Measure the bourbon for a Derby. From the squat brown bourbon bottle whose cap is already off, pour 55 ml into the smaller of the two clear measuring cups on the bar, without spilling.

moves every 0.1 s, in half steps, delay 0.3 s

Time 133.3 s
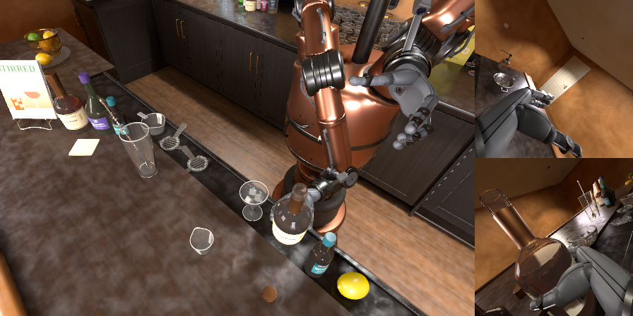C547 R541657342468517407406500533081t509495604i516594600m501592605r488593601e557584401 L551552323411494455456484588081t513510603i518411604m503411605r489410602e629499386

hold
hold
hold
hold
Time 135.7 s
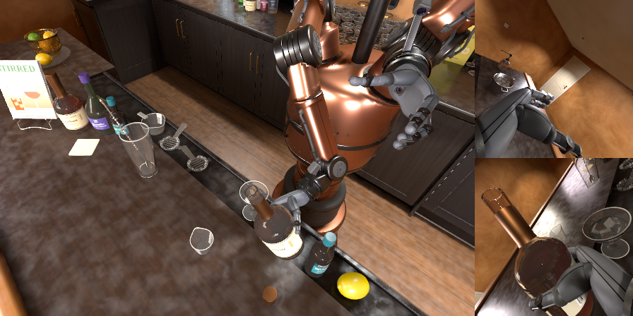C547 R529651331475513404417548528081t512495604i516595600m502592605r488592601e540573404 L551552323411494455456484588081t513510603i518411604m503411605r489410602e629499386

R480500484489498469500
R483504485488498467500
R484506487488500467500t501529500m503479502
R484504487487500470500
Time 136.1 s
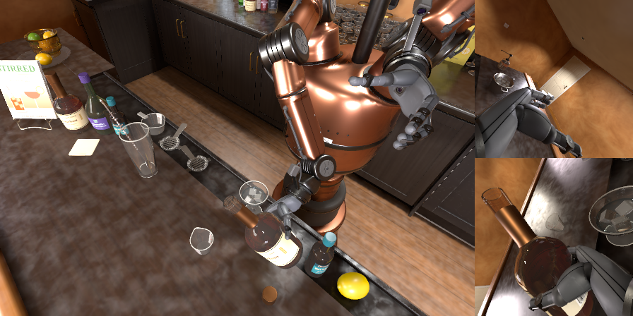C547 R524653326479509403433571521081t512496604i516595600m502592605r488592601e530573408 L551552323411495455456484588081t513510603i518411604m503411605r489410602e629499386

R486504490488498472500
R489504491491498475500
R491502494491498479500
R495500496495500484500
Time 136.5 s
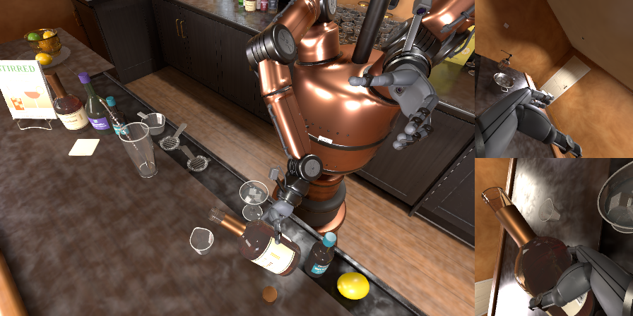C547 R521654323480505402449585515081t512496604i516595600m503592605r488592601e525575410 L551552323411495455456484588081t513510603i518411604m503411605r489410602e629499386

R496498498497500488500t500529500r501486503
hold
R501496502
hold
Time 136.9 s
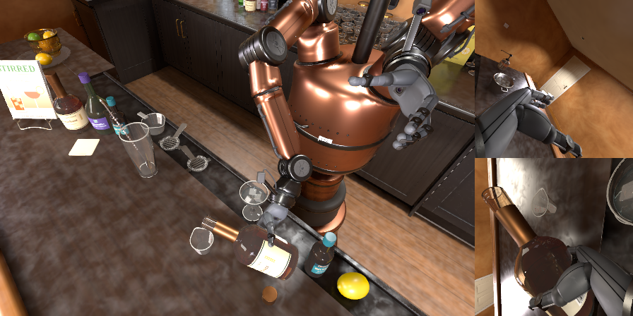C547 R519656321481503402463592510081t512496604i516595600m503592605r489592601e520578414 L551552323411495455456484588081t513510603i518411604m503411605r489410602e629499386

hold
R501494502499500498500t499528500r501485503
hold
hold
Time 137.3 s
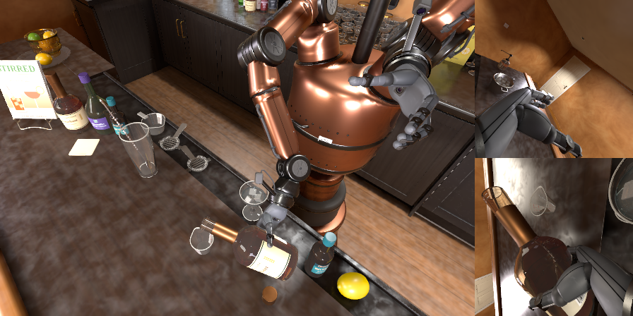C547 R519656321481503402463593509081t512496604i516595600m503592605r488592601e520579414 L551552323411494455456484588081t513510603i518411604m503411605r489410602e629499386

R501496502499500498500
R504496502498500497500
R504498502498500494500
R504498502497498492500
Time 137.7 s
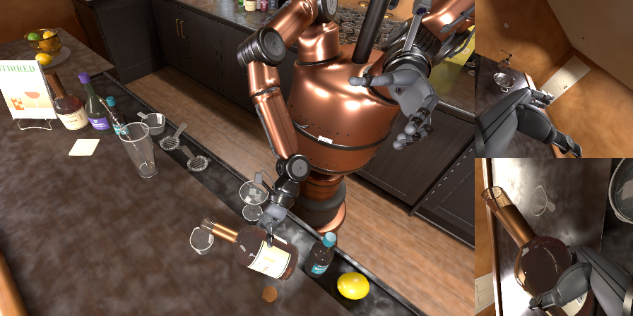C547 R519656321481502402464593509081t512496604i516595600m503592605r488592601e519579414 L551552323411495455456484588081t513510603i518411604m503411605r489410602e629499386

R502498503497498492500
R504498502498498489500
R504498502498500489500t502537499i500477506m501479500r501494502
R503498501498500489500t502542499i500473507
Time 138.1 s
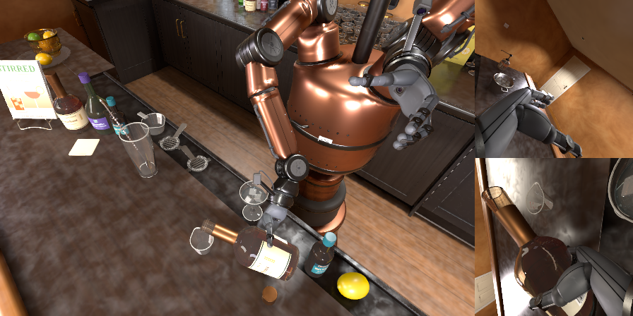C547 R520657321482501402468595507081t512496604i516595600m503592605r488592601e518580415 L551552323411494455456484588081t513510603i518411604m503411605r489410602e629499386

R503498501498500489500
R501496502497500492500
R502496503498500494500
R502496503498500494500
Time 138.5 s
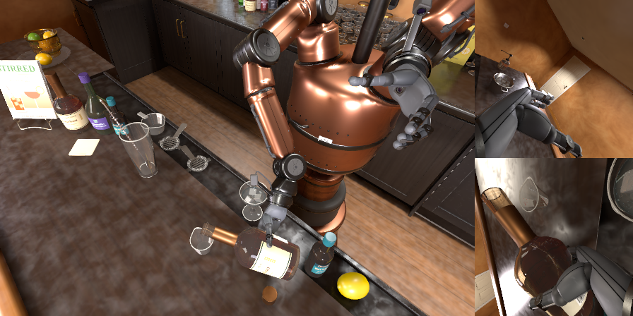C547 R520657321482501402476597506081t512495604i517595600m502592604r489593601e517581416 L551552323411494455456484588081t513510603i518411604m503411605r489410602e629499386

hold
R501494502
hold
hold
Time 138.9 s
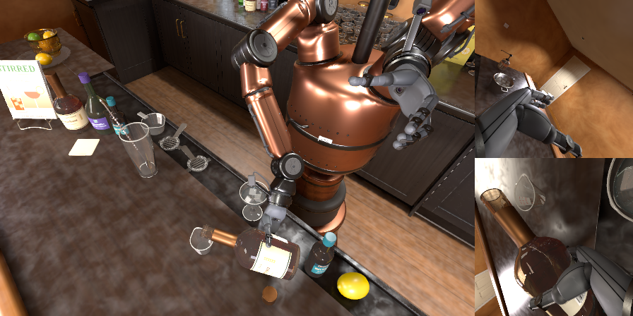C547 R520658321482501402481598504081t512496604i517596600m502592604r489593601e515581417 L551552323411494455456484588081t513510603i518411604m503411605r489410602e629499386

hold
hold
hold
hold
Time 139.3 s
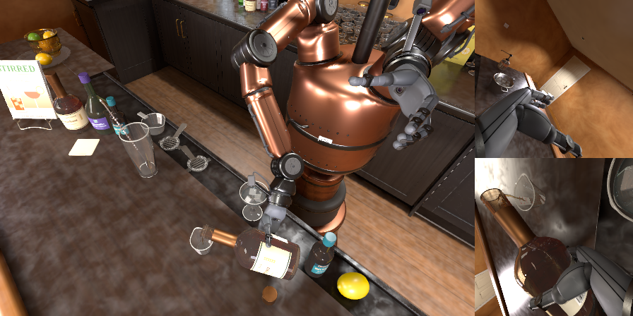C547 R520658321482501402481598504081t512496604i517596600m502592604r489593601e515582417 L551552323411495455456484588081t513510603i518411604m503411605r489410602e629499386

hold
hold
hold
R501494502499500498500
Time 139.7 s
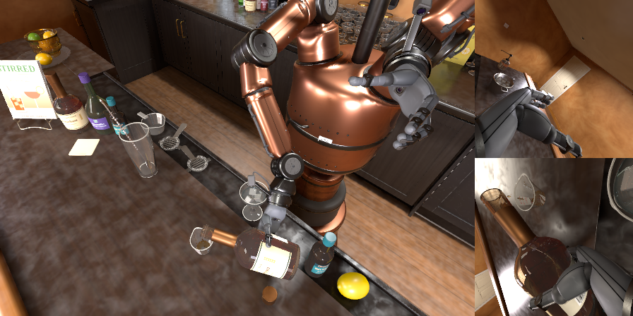C547 R520658321482501402481598504081t512496604i517596600m502592604r489593601e515582417 L551552323411495455456484588081t513510603i518411604m503411605r489410602e629499386

hold
R502494503
hold
hold
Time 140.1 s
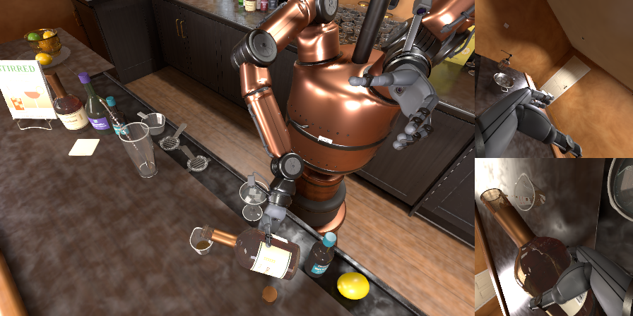C547 R520657321482500402481598504081t512496604i517596600m502592604r489593601e515582418 L551552323411494455456484588081t513510603i518411604m503411605r489410602e629499386

hold
hold
hold
hold
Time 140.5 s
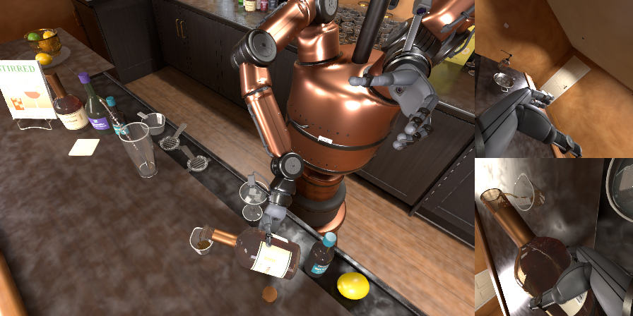C547 R521657321482500402481598504081t512496604i517596600m502592604r489593601e515582418 L551552323411494455456484588081t513510603i518411604m503411605r489410602e629499386

R501494502499500498500
hold
hold
R501496502
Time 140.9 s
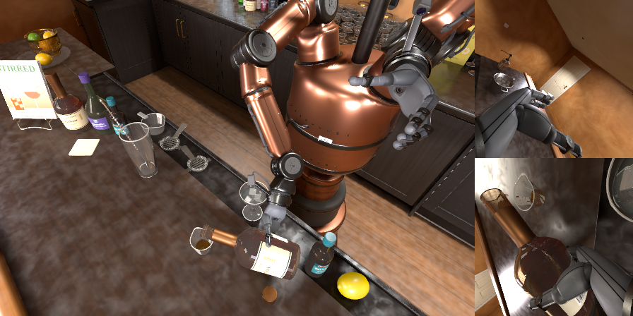C547 R520657321482500402481598504081t512496604i517596600m502592604r489593601e515582418 L551552323411494455456484588081t513510603i518411604m503411605r489410602e629499386

hold
hold
R501494502499500498500
hold
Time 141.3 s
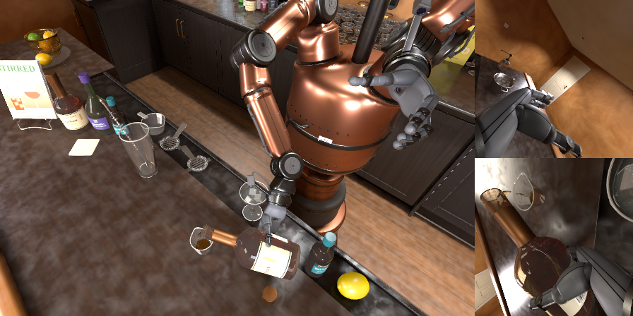C547 R520657321482500402482598503081t512496604i517596600m502592604r489593601e515582418 L551552323411495455456484588081t513510603i518411604m503411605r489410602e629499386

hold
hold
hold
hold
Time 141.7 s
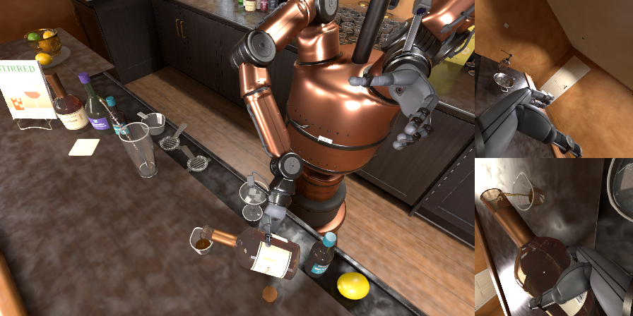C547 R520657321482500402483598503081t512496604i517596600m502592604r489593601e514582418 L551552323411495455456484588081t513510603i518411604m503411605r489410602e629499386

hold
hold
hold
hold
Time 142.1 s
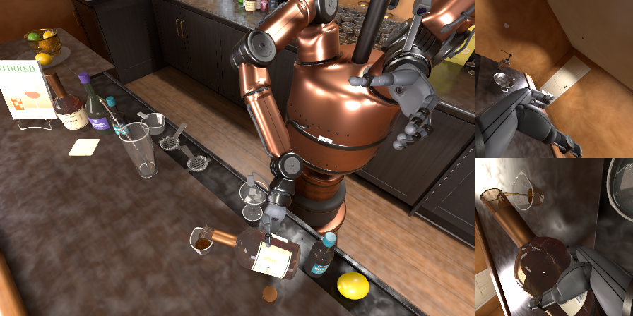C547 R520657321482500402483598503081t512496604i517596600m502592604r489593601e514582418 L551552323411495455456484588081t513510603i518411604m503411605r489410602e629499386

hold
hold
hold
R501496502501500497500
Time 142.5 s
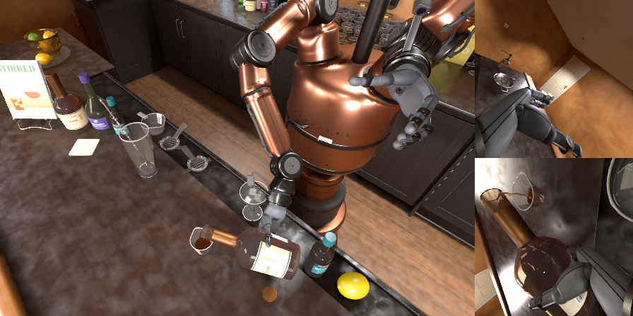C547 R520657321482500402483598503081t512496604i517596600m502592604r489593601e514582418 L551552323411495455456484588081t513510603i518411604m503411605r489410602e629499386

hold
hold
hold
hold
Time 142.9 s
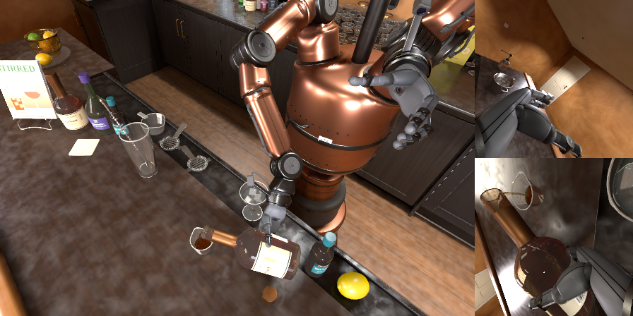C547 R521658321483500402484599503081t512496604i517596600m502592604r489593601e514582418 L551552323411494455456484588081t513510603i518411604m503411605r489410602e629499386

hold
hold
hold
hold
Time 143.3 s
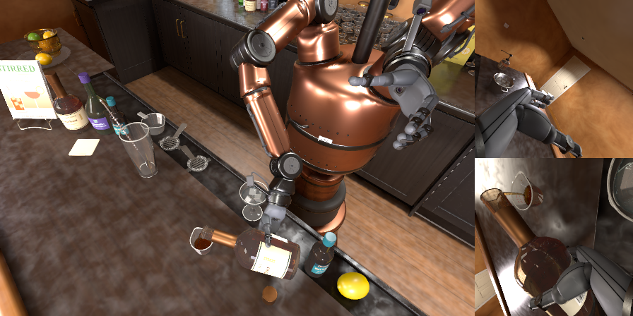C547 R520658321482500402484599503081t512496604i517596600m502592604r489593601e514582418 L551552323411494455456484588081t513510603i518411604m503411605r489410602e629499386

hold
hold
hold
hold
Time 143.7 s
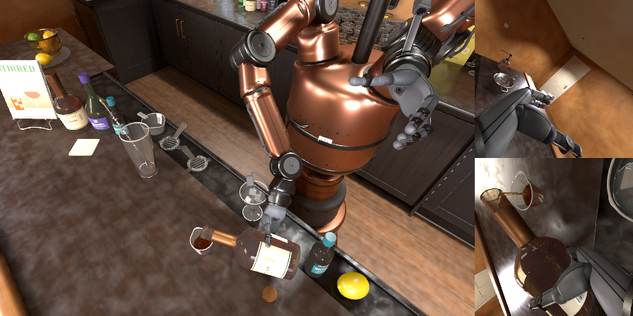C547 R520658321482500402484599503081t512496604i517596600m502592604r489593601e514582418 L551552323411494455456484588081t513510603i518411604m503411605r489410602e629499386

hold
hold
hold
hold
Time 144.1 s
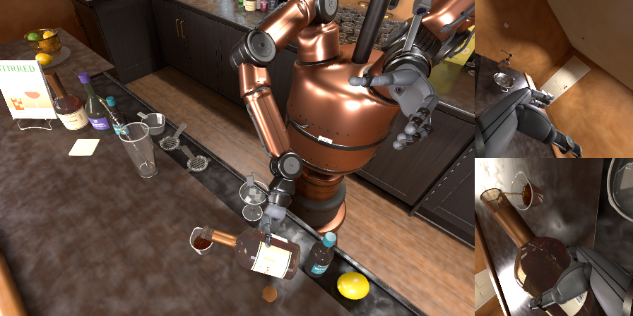C547 R520658321482500402484599503081t512496604i517596600m502592604r489593601e514582418 L551552323411494455456484588081t513510603i518411604m503411605r489410602e629499386

hold
hold
hold
hold
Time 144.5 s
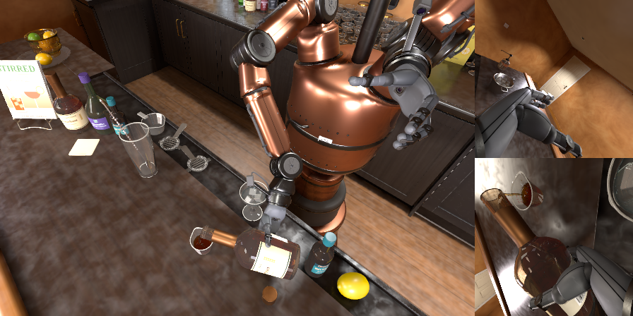C547 R520658321482500402484599503081t512496604i517596600m502592604r489593601e514582418 L551552323411494455456484588081t513510603i518411604m503411605r489410602e629499386

hold
hold
hold
hold
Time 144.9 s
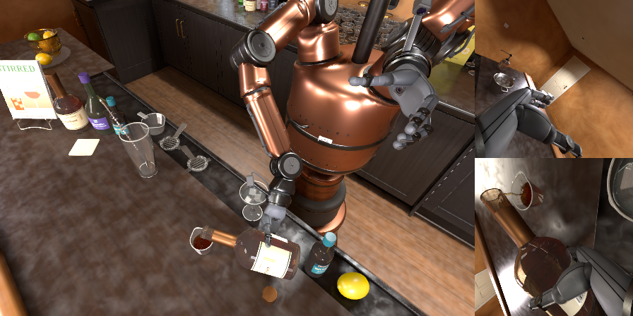C547 R520658321482500402484599503081t512496604i517596600m502592604r489593601e514582418 L551552323411494455456484588081t513510603i518411604m503411605r489410602e629499386

hold
hold
hold
hold
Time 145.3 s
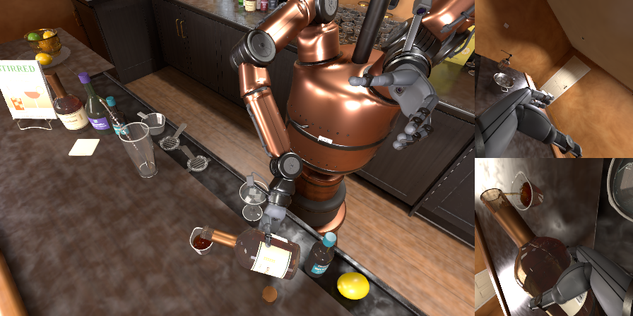C547 R520658321482500402484599503081t512496604i517596600m502592604r489593601e514582418 L551552323411494455456484588081t513510603i518411604m503411605r489410602e629499386

hold
hold
hold
hold
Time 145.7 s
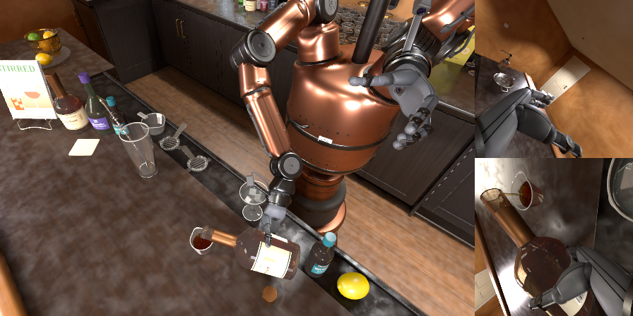C547 R520658321482500402484599503081t512496604i517596600m502592604r489593601e514582418 L551552323411494455456484588081t513510603i518411604m503411605r489410602e629499386

hold
R501494502499500503500
R501492502502500506500
R501492502502500511500
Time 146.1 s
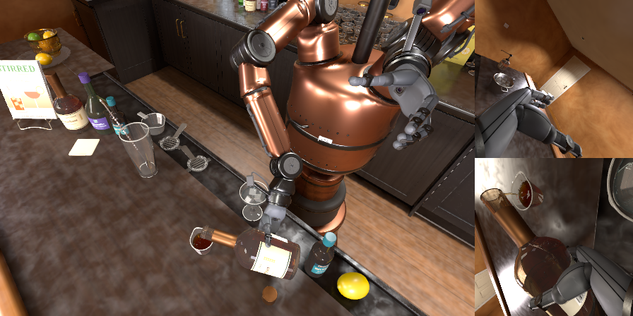C547 R520658321482500402484599503081t512496604i517596600m502592604r489593601e514582418 L551552323411494455456484588081t513510603i518411604m503411605r489410602e629499386

R501492502504500514500
R501494502504500514500
R498494501503500512500
R498494501503500512500
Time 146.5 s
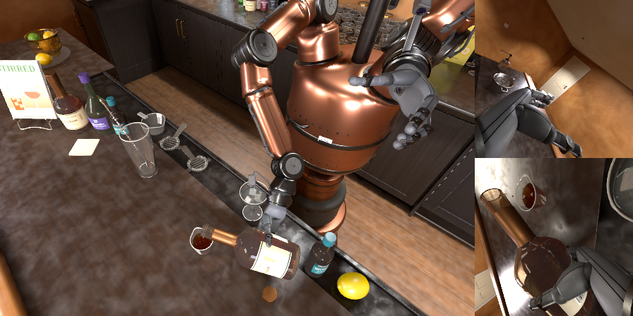C547 R520657321482501402478597505081t512496604i517596600m502592604r489593601e515581417 L551552323411494455456484588081t513510603i518411604m503411605r489410602e629499386

R499494503
hold
hold
hold
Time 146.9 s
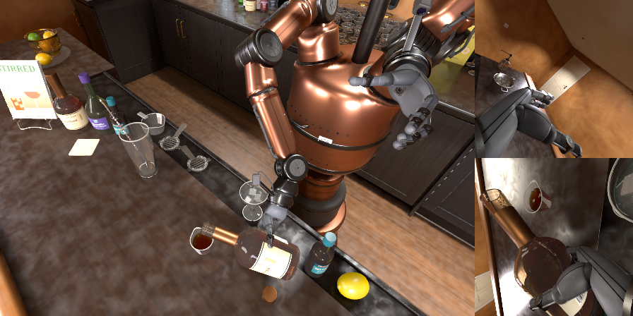C547 R520657321483502402469595508081t511495604i517596600m502592604r489593601e518580415 L551552323411495455456484588081t513510603i518411604m503411605r489410602e629499386

hold
hold
hold
hold
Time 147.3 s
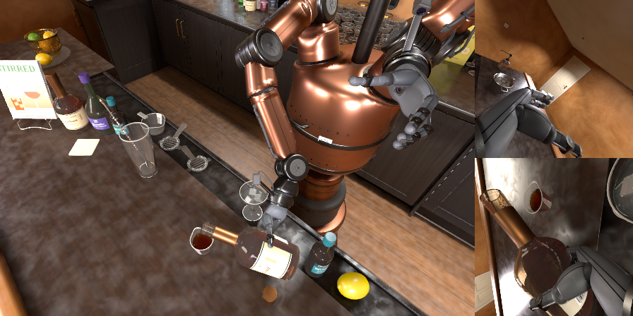C547 R520657321482502402469595508081t511495604i517596600m502592604r489593601e518580415 L551552323411494455456484588081t513510603i518411604m503411605r489410602e629499386

hold
hold
R504484507502500506500
R508474512504500514500
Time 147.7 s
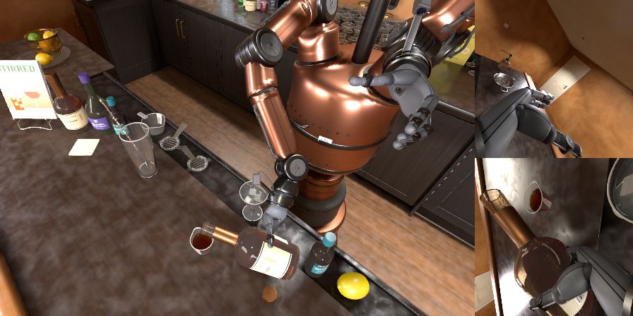C547 R520657321482502402469595508081t511495604i517596600m502592604r489593601e518580415 L551552323411494455456484588081t513510603i518411604m503411605r489410602e629499386

R512462514506500520500
R513456516507502524500e523454485 Le501500502
R515450516508502531500
R519450518511502531500
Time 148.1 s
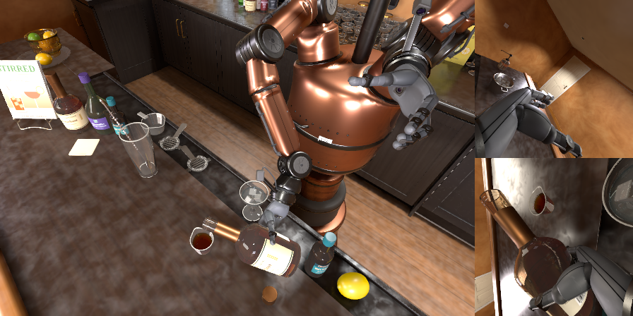C547 R521654322482503402463592510081t511495604i517596600m502592604r489593601e518577414 L551552323411495455456484588081t513510603i518411604m503411605r489410602e629499386

R522452519512502533500
R523454521510502534500
R524458522509502532500
R524462525509502532500
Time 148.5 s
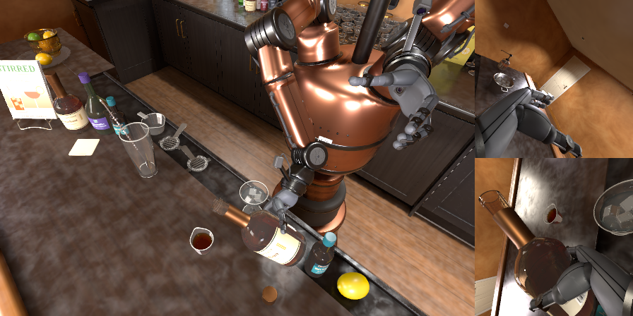C547 R524645326481507402444581517081t510495604i517595600m502592604r489593601e524567411 L551552323411494455456484588081t513510603i518411604m503411605r489410602e629499386

R527468526510502534500
R527474526510502534500t506542499r501492502
R528480527510502534500
R527486526509502532500
